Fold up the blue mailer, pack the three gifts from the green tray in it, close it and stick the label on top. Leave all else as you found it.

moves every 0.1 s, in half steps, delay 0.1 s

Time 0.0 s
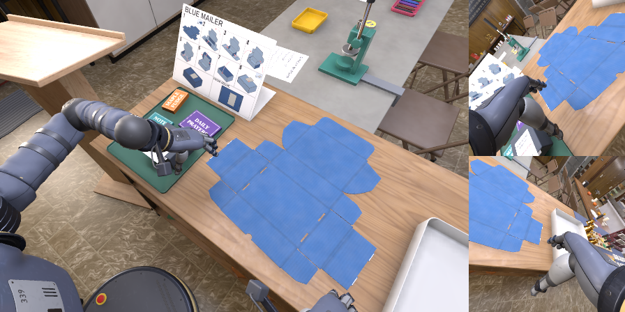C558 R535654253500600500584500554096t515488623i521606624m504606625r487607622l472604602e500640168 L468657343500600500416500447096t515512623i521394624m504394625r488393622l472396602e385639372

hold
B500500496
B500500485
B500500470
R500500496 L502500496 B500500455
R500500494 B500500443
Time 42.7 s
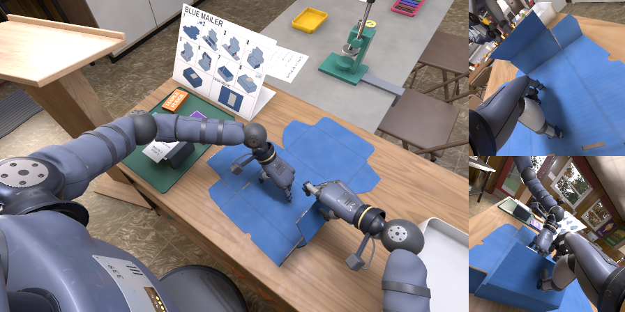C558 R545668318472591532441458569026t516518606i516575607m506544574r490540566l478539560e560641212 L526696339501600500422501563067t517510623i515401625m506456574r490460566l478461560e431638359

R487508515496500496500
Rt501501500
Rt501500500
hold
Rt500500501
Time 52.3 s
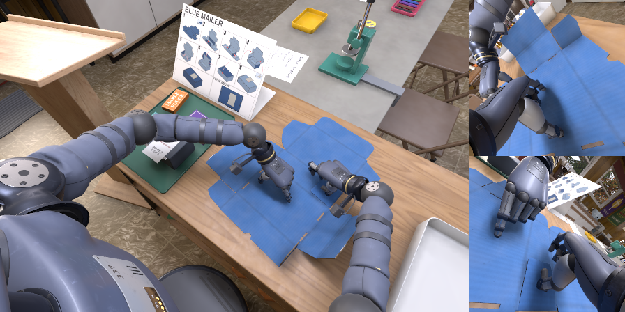C558 R560695347484596525448471580027t516518607i516576608m506544574r490540566l478539560e551640247 L523694340500600500422500563060t518507624i516407627m506456574r490460566l478461560e426636361

R532442463529500519500t495473514i499524515 L414464506494500494500t498487493
R540454452529500519500t497474505i501520506 L398484505494500494500t498490487i500507483
R542464452523498513500t504484500 L394492507492500492500t500490486i500509486
R524464461502496502500t505495501i501504499 L393498509490500492500t500491493i500507495
R499454472482492489500i500504499e534470466 L396502507490502492500t501488495i501508499m500500498r500499498l501499498
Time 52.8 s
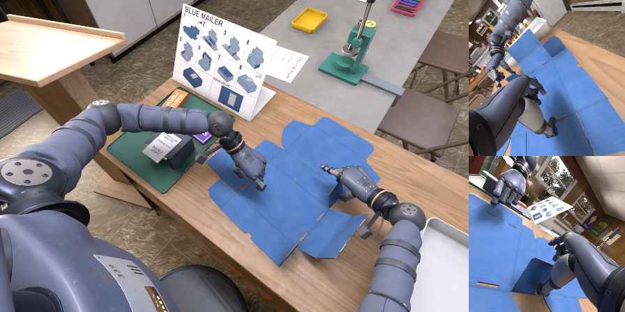C558 R569682337472586543453448571071t513487622i515601625m506544574r490540566l478539560e555642235 L499686341508600495422509563031t516485610i516423610m506456574r490460566l478461560e397632363

R473460477471490481500t501501501 L395512509492510492500t500499498i500499499m501500500r500499500l501500500
R457474478469492479500 L401522511492518494500t500497499i501504496m500500499r500499498l500500499
R441492479469492479500 L437518509494514496500t501492498i502510493m500500497r500500497l500500498
R433504481471492479500 Lt500501498i500500498m500500501r500500501l500500501
R431510481473492479500 Lt500503499r500500502
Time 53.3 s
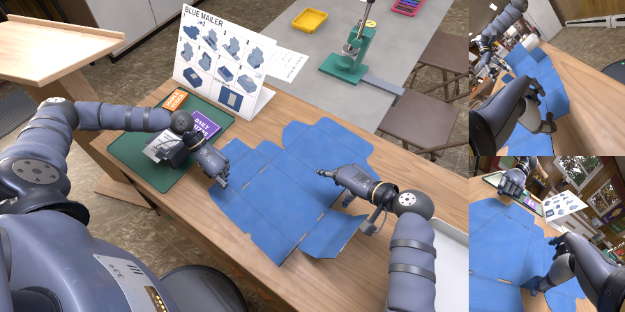C558 R561675331485597521441474577072t515487623i515604624m506544574r490540566l478539560e562635229 L478689343513598488429518568021t516478608i517429608m506456573r490459564l479461558e381626360

R431516483473492481500 Lr500500502l500500502
R432530491481494487500 Lt500503500
R438542501488496491500
R460536502
R480518501498500500500
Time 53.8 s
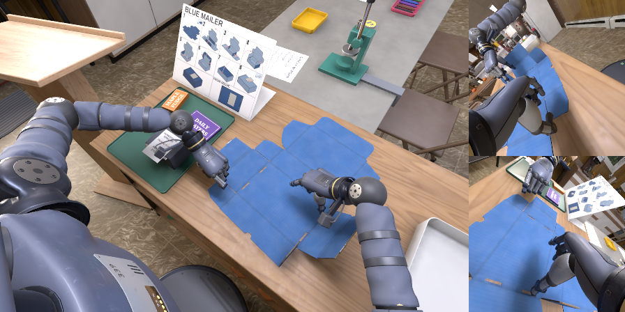C558 R543683327500600501435500576072t515487623i515604624m506544574r490540566l478539560e561635231 L478690343513598488429518568025t516481606i516425607m506457574r490460566l478461560e381627360

R494506500
hold
hold
hold
hold
hold
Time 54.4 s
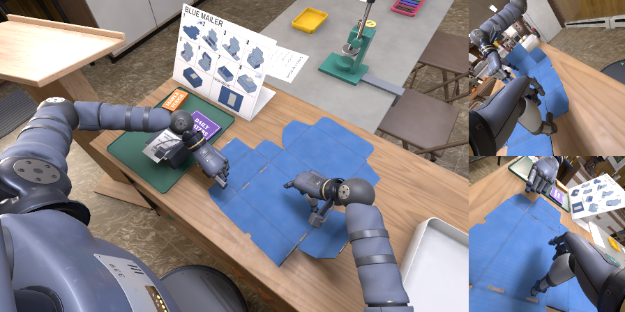C558 R542684327500600500435499576072t515487623i515604624m506544574r490540566l478539560e561635231 L478690343513598488429518568025t516481606i516425607m506457574r490460566l478461560e381627360

R498498498 L500502498
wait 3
Rm500500501
Ri502501500m500501512r500499505l501499501
Ri504501500m499511532r499501524l502497513
Ri505501500m498539547r496527550l499509538
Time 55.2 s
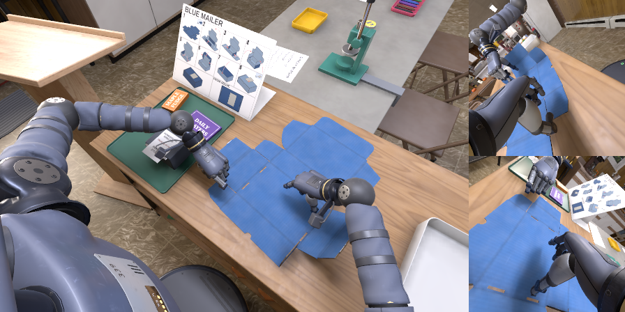C558 R541684326500600500435499576072t515488623i517605624m506544587r490538573l479538563e561635231 L478690343513598488429518568025t516481606i516425607m506457574r490460566l478461560e381627360

Ri504501500m498559538r497556550l493541547
Rm499552519r498560531l491565529
Rm500525503r500544507l494556506
Rm500510499l498528495
Rm500504500r500509498l501508497
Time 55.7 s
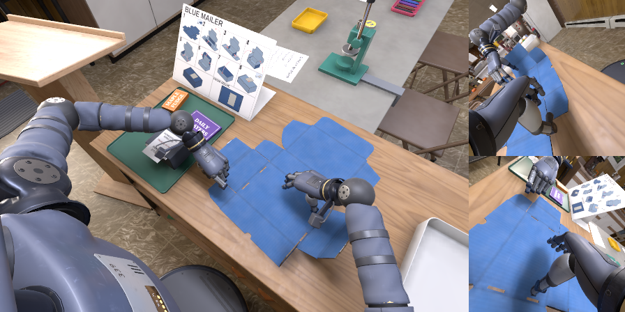C558 R541684326500600500435499576096t515488623i521606624m504602625r487601623l472598605e561635231 L478690343513598488429518568025t516481606i516425607m506457574r490460566l478461560e381627360

R488518505r500504499l501503499e498502508 L498512500
R469554517l500503498 L498534502e508510498
R463568520 L498540502e510510498
R475556515 L500524502
R490536506500500498500 L500506500
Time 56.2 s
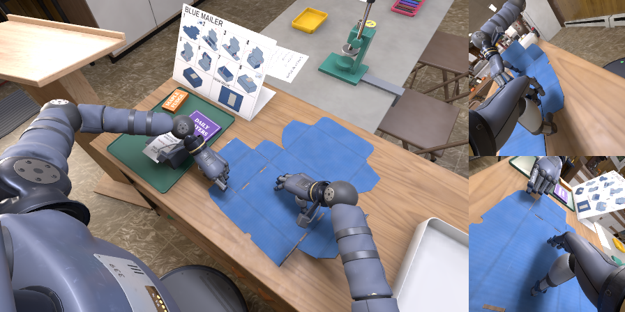C558 R535695330500600500435500576096t515487623i521606624m504606625r487607621l472602604e557639235 L477696343513598488429518569025t516481606i516425607m506457574r490460566l478461560e382628359

R496530500
R500530496
Rm500502501
R500528496
Rm500503501
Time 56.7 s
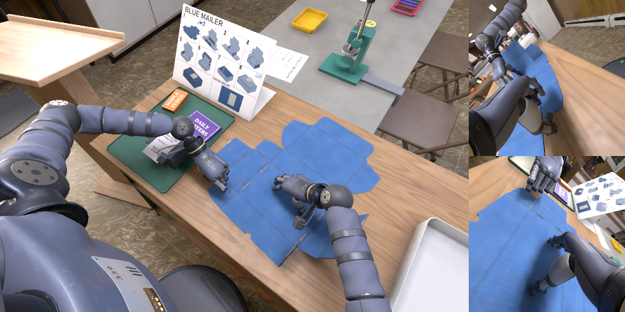C558 R535696330499600503435497576096t515487623i521606624m504605624r487607621l472602604e556641235 L477696343513598488429518569025t516481606i516425607m506457574r490460566l478461560e382628359

Rt500502501
Rm500504502
hold
Rt501503501m500505502 L504502506
L504502508
hold
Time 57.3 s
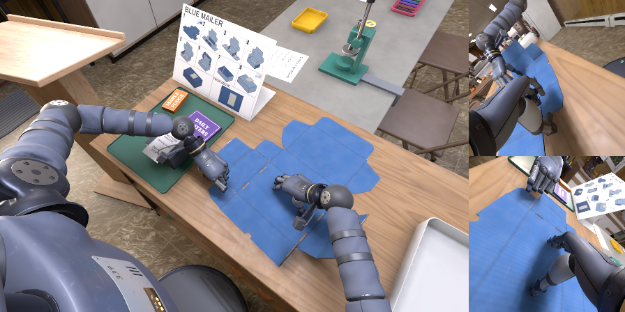C558 R535696330499600504435496576096t515487623i521606624m504605625r487607621l472602604e556641234 L477696343513598488429517569025t516481606i516425607m506457574r490460566l478461560e382628359

Rm500506501
hold
R500528496 L502504502
R500524496 L504514502
R498520498m500506500 L504526502
R498518498m500506500 L504524502
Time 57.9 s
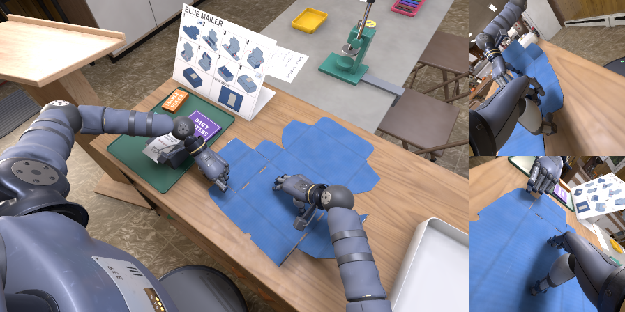C558 R535696330499600504435496576096t515488623i521606624m504606626r487607621l472602604e556641234 L478697343513598488429517569025t516481606i516425607m506457574r490460566l478461560e383629359

L504516500
Rm499506500 L506506498
L508504494
L510504492
Rm500506499 L508504494
